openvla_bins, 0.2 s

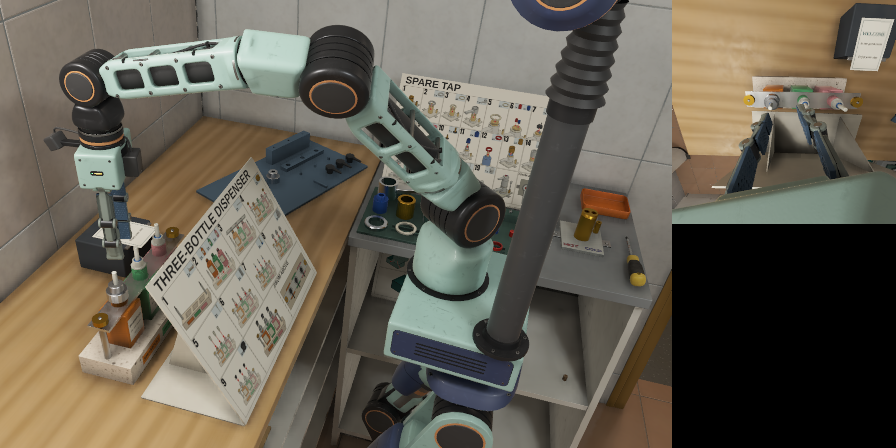R -364 23 1026, -7 82 57, -4 -58 82, 46. Base. Camera 1722, 7 -82 -57

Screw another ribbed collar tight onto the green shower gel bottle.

140 98 153 129 126 128 85 128 128 128
